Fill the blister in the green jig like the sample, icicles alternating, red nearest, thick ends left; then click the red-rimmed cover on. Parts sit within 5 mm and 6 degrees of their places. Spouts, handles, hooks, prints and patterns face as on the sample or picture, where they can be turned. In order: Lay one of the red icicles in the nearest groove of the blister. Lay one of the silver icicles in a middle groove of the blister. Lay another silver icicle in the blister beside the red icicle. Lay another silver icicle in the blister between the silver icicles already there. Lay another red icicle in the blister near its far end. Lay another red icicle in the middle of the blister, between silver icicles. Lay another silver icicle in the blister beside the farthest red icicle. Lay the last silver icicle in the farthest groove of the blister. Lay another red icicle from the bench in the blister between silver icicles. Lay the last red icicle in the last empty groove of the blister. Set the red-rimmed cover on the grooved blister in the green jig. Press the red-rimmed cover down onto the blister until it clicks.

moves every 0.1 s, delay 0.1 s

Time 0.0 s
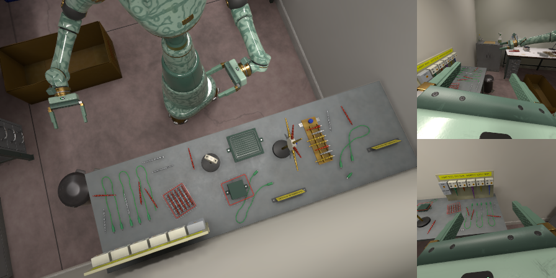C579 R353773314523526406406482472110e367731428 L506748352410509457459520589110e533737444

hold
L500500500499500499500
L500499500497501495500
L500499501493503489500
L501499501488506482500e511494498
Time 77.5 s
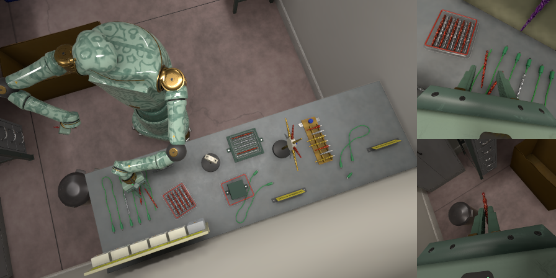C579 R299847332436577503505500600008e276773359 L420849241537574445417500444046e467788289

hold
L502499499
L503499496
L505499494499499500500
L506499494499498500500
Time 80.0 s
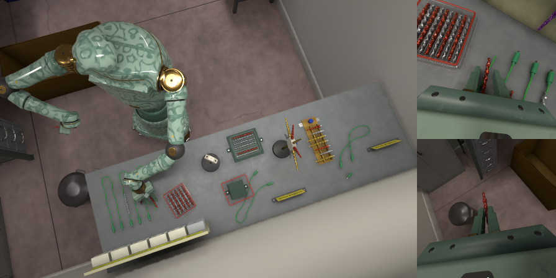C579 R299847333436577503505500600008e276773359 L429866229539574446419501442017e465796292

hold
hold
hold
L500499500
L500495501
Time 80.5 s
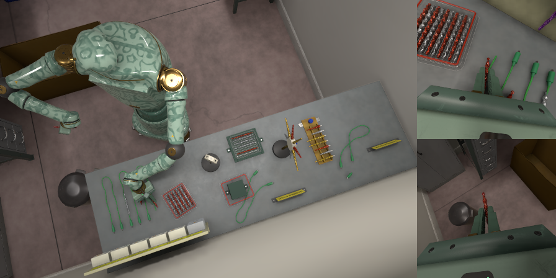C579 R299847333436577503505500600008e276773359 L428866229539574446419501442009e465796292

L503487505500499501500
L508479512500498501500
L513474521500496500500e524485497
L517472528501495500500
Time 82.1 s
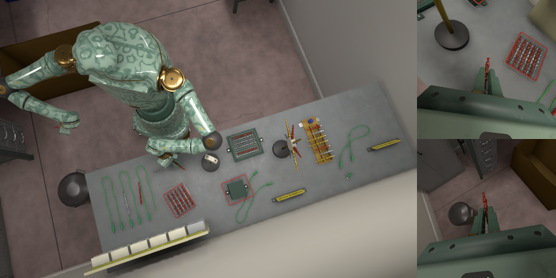C579 R299847332436577503505500600008e276773359 L469847280550578462440499420009e510781302

L519500523501495500500
L512500515
L506500508
hold
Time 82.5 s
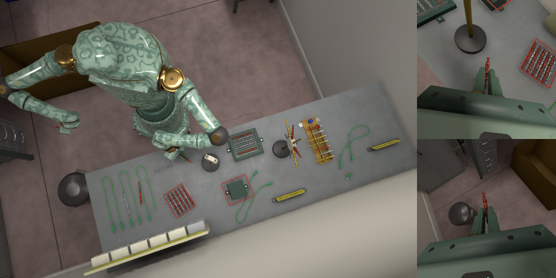C579 R299847332436577503505500600008e276773359 L475847287551578465443500418009e515780305

hold
hold
B500500503
B500500514
B500500528
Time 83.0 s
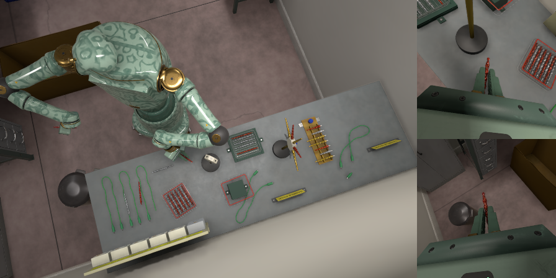C579 R299847332436577502504500600008e277773357 L475847288552578465444500417009e516780307

B500500543
L501500500 B500500555
B500500566
B500500572
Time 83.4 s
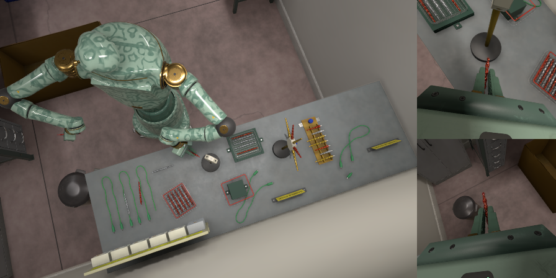C579 R309847318436577494491500600008e284773338 L489847297556578473456500410009e529780324

B500500575
B500500574
B500500571
B500500564
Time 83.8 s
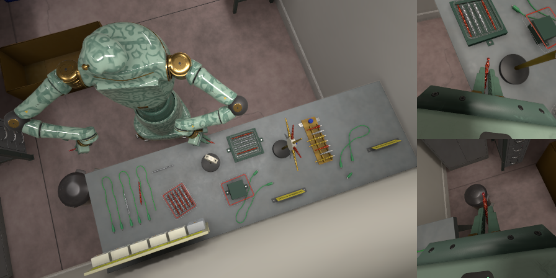C579 R328847297439577480470500595008e300773312 L509847316560578485476500403009e541780351

B500500553
B500500541
B500500527
hold
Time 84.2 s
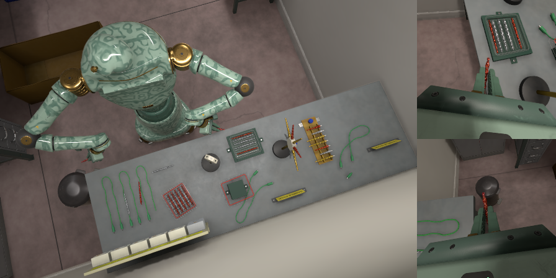C579 R343847287442577472456500590008e311773298 L519847331562578494490500400009e546780367

hold
hold
L505500498500499500500 B500500501
L513500495500497499500
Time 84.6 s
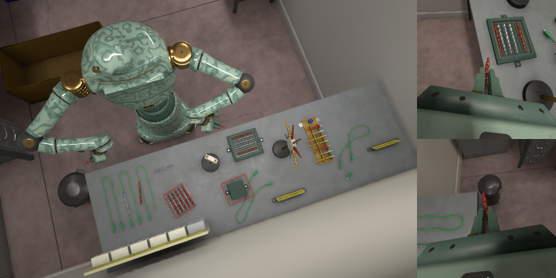C579 R344847286443577471455500589008e311773298 L520847332562578495491500400009e546780368

L523501490500494499500
L532502485500492499500
L540502481500489498500
L547502479500488498500
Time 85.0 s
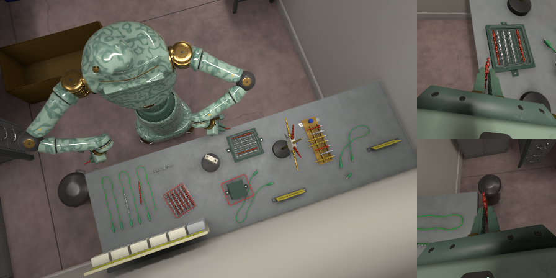C579 R344847286443577471455500589008e312773298 L531848327563577501501501400009e547779371

L549502478499488498500
L548502478499488498500
L544501479500489498500
L537501482500490498500
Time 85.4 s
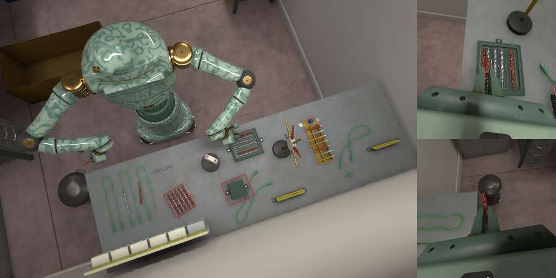C579 R344847286443577471455500589008e312773298 L551849318564576513519500402009e547780369

L526501488500493498500
L517500492499496499500
L508499496
hold
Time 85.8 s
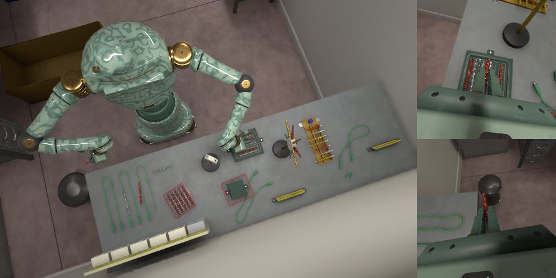C579 R344847286443577471455500589008e312773298 L561850313564575519529500404009e545781367

hold
hold
hold
L501504501
L502510501
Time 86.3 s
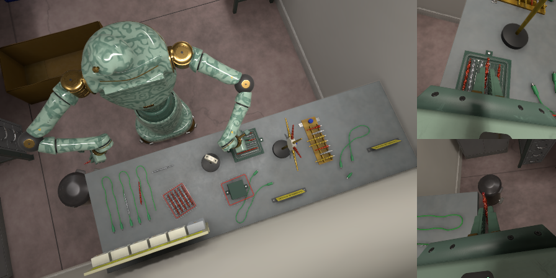C579 R344847286443577471455500589008e312773298 L561850313564574518528500404009e545781367

L503516502
L505519502
L505520502501499500500
L503517502
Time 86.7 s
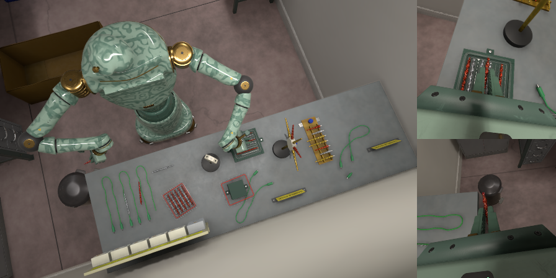C579 R344847286443577471455500589008e312773298 L563857314564574519528500404009e544784366

L501511501
hold
L500501500
L500500500499500500507
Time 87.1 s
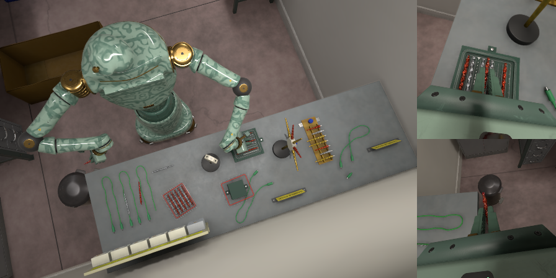C579 R344847286443577471455500589008e312773298 L563861314564574520529501404009e543786365

hold
L500500501500500500500
hold
hold
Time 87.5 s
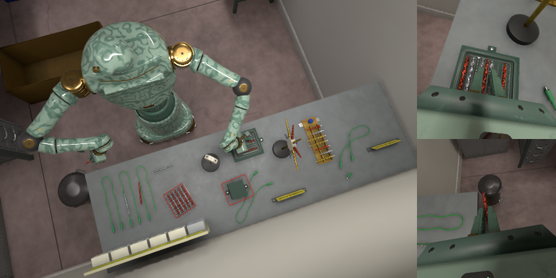C579 R344847286443577471455500589008e312773298 L563861314564574519529500404016e544786365

hold
R503499500500498500500 L500497501
R506499500500495500500 L499494501
R511500500500491500500 L498489500500501500500
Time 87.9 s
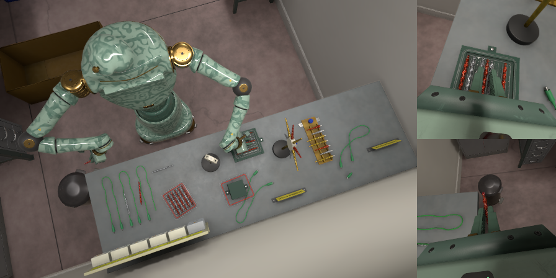C579 R345847286443577470453500588008e312773297 L563860314564574520529500404016e544785366

R516500500500487500500 L496485499500503500500
R521500499500483500500 L492484498500507500500
R524499499499481500500 L487485498500511500530
R524499499499481501500 L481487497500514500500
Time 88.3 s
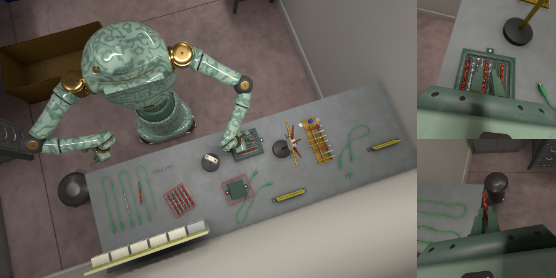C579 R351847285449577461439500579008e315774296 L561855313565574516524500403016e545783367

R525500500500480501500 L477488495500517500500
R525500499500480500500 L475490495500519500500
R525499499499480500500 L475491495500519500500
R525499500499480500500 L475493496500519500500e502495505
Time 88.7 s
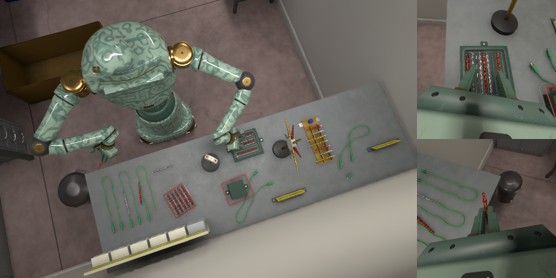C579 R363847284463576446417500556008e320778293 L551850311567575498497500400046e547781372

R525499500500480500500 L474495495501519500500
R525500500500480500500 L473497494500520500500
R526500500499480500500 L473498494500520500500
R526499500499480499500 L473499495500519501500
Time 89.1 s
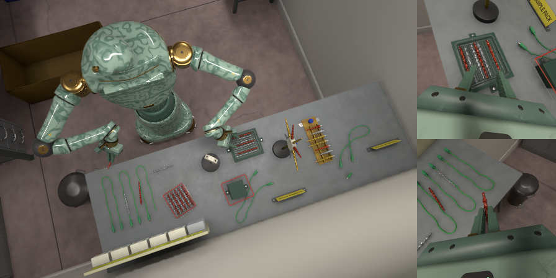C579 R373847284480576438405499530008e323779292 L540848309564574479469500405046e548780373

R525499500500480499500 L472500495500519501500
R525499500500480500500 L472500495500520500500
R525499500499480500500 L472500495500520500500
R525500500499480500500 L473500495501519501500
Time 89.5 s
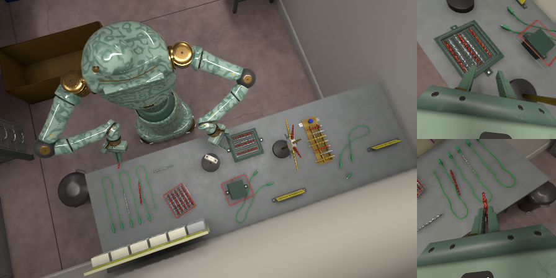C579 R383847283497576435400500505008e324779291 L530848307556575465446500416046e548781374

R525500500500480500500 L472500495501519501500
R525499500500480500500 L471500495500520500500
R525499500500480500500e496499501 L471500495500520500500
R525499501500480500500 L472500495500519500500
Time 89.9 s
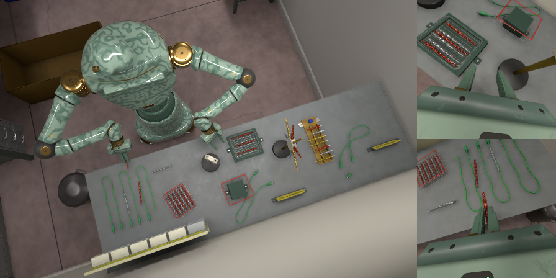C579 R395847283518575436404500473008e325777290 L517848305542575450423501437046e548782374

R524500501499480499500 L472499495500519501500e500497498
R522499501499482499500 L472499495500520501500
R518499501500485500500 L473499495500520500500
R513499501500489500500 L473500494500519500500
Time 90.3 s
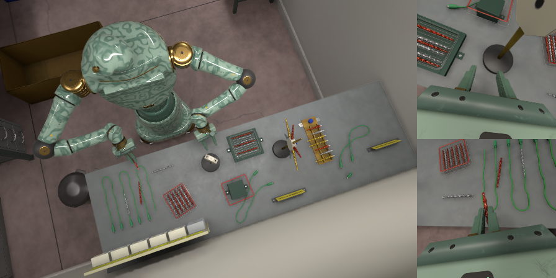C579 R404847283533574442413500450008e325775290 L506848303528576441409501458046e548781374

R508500500500493500500 L473500492500519500500
R504500500500496500500 L473500490500520501500
L473500489500520501500
L474500489499519500500
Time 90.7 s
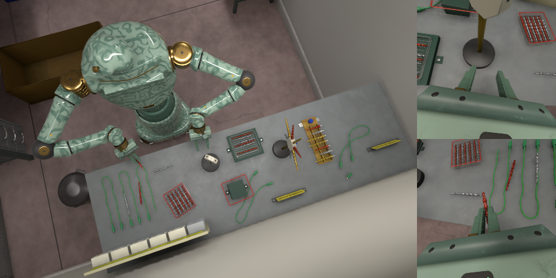C579 R408847282539575446420499440008e326773290 L494848299508576435401500488046e547781371

L474500490499519500500
L473500490500520500500
L474500489500520500500
L473500489500520500500e495491483
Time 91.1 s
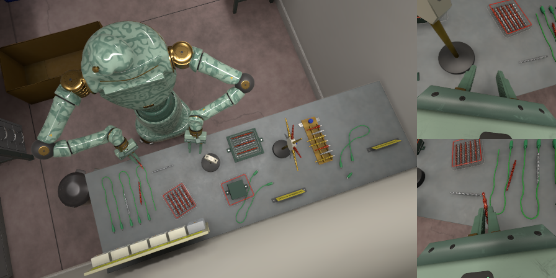C579 R408847283540575446420500440008e326773290 L484848296492576435401501513046e546780367

L474499490500519501500
L474499490500519501500
L474500490500520500500
L474500490500520500500
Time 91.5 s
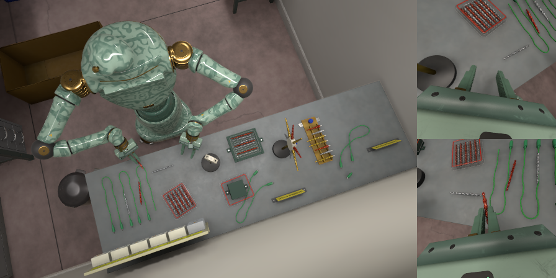C579 R408847283539575446420500440008e326773290 L471849291472575441410500543046e542776358

L473500490499520500500
L473500491499519501500
L474500491500519501500
L474500491500520500500
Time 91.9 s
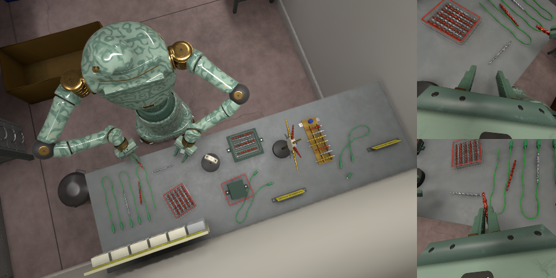C579 R408847283539575446420500440008e326773290 L460849287456575451426500567046e535769347

L473500490500520500500
L473500490500520500500
L475499490500518500500
L479498491500516500500e457477474
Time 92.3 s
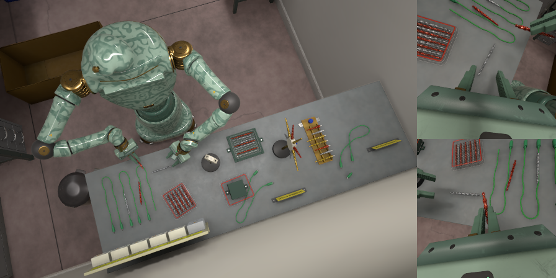C579 R408847283539575446420500440008e326773290 L450849283444575464445500584046e523758335

L482499494500514500500
L487501497501511500500
L491500498500508500500
L494499499500504500500e497502498
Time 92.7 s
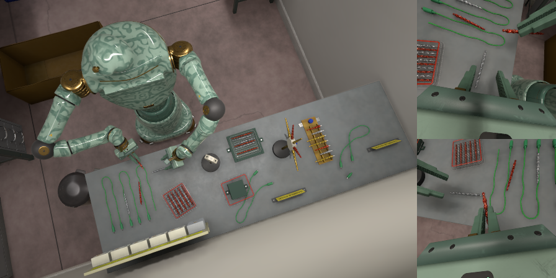C579 R408847283539575446420500440008e326773290 L443849280438575477464500593046e507751326

Le501502500
hold
hold
hold
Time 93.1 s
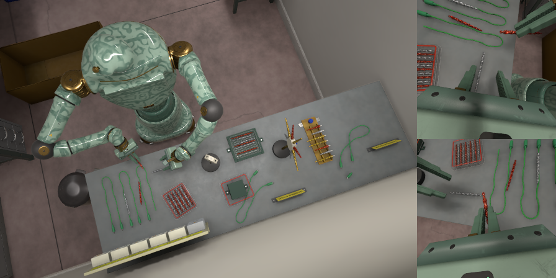C579 R408847283540575446420500440008e326773290 L442849280438575478466500594046e507751326

hold
L497503498500501500483
L493507495
L488513491
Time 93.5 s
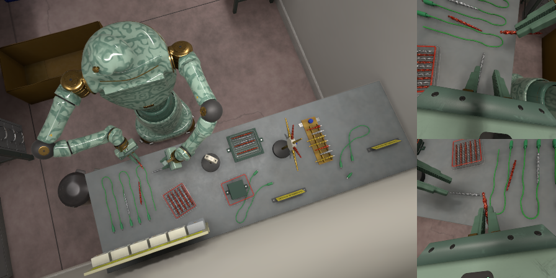C579 R408847283540575446420500440008e326773290 L441850279437575478467500594029e506752325

L484518488499500501500
L484524488
L487526490
L491523493
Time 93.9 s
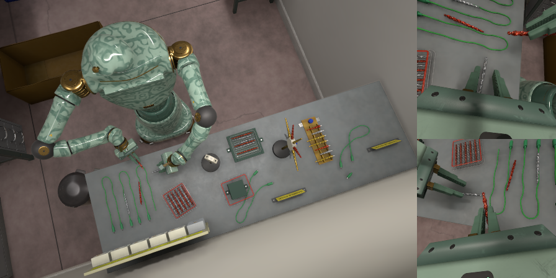C579 R408847283539575446420500440008e326773290 L434860274437574478467500595029e499763321

L496518497
L499511499500500500500
L500506500
hold
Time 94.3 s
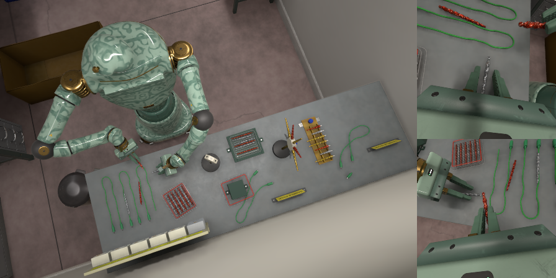C579 R408847283540575446420500440008e326773290 L433865273436574478468500595029e497768320

hold
hold
L500500501500500500478
hold
hold
